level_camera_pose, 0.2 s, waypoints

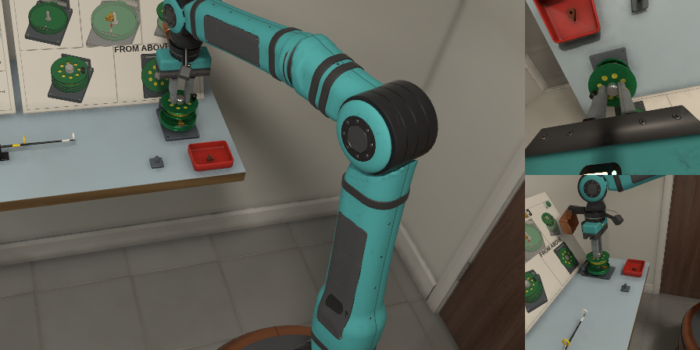R -32 948 1166, 0 100 0, -95 0 -32, 21. Camera 1030, 12 70 70, 99 -16 0
R492737542500600500405500468021

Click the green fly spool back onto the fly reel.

R492741542500600500405500468000
